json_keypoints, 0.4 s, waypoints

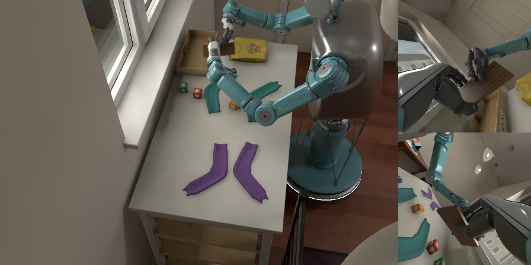R 574 -80 189, 27 69 -67, -25 72 64, 5, tips 15 37 124, 21 56 126, 4 58 125. L 613 -47 187, 24 -73 -64, -20 61 -77, 57, tips 15 -10 124, 21 -82 125, 4 -83 125. Base. Camera 309 1461 1423, 17 -62 -77, -98 -19 -6
{"right": {"points": [541.5, -163.2, 269.9, 577.1, -89.3, 181.4, 570.9, -71.3, 197.4], "thumb": [15.4, 37.1, 124.0], "index": [21.1, 56.2, 125.7], "middle": [3.6, 57.6, 124.8]}, "left": {"points": [584.6, 40.3, 263.9, 605.5, -23.5, 157.2, 620.7, -70.8, 216.5], "thumb": [15.0, -10.1, 124.5], "index": [21.2, -82.1, 125.3], "middle": [4.0, -82.6, 125.5]}, "base": [0.0, 0.0, 0.000]}

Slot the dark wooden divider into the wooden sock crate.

{"right": {"points": [541.4, -163.3, 270.1, 576.4, -87.6, 183.3, 571.4, -73.1, 196.2], "thumb": [17.3, 54.5, 117.3], "index": [20.2, 43.2, 120.7], "middle": [4.0, 52.0, 122.1]}, "left": {"points": [584.6, 40.3, 263.8, 604.0, -18.9, 151.4, 622.1, -75.3, 222.0], "thumb": [15.0, -3.1, 124.5], "index": [21.2, -90.1, 125.3], "middle": [4.0, -90.6, 125.5]}, "base": [0.0, 0.1, 0.000]}
